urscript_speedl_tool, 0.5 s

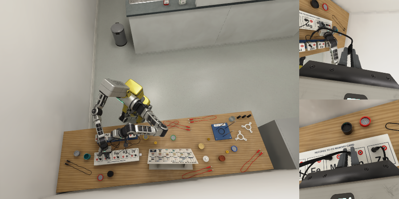R -477 1572 124, 7 77 -63, -99 0 -10, 11. L -346 1165 219, -78 58 -22, -59 -81 -1, 11. Base. Camera 2467, -5 91 42, 100 5 0

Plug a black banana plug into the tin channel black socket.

speedl(in_tool([-0.020, -0.001, 0.026, 0.00, 0.00, 0.00]), a=5) # right
rq_move(255) # right
speedl(in_tool([0.000, 0.000, 0.000, 0.00, 0.00, 0.00]), a=5) # left
rq_move(254) # left
set_base([0.000, 0.000, 0.000])
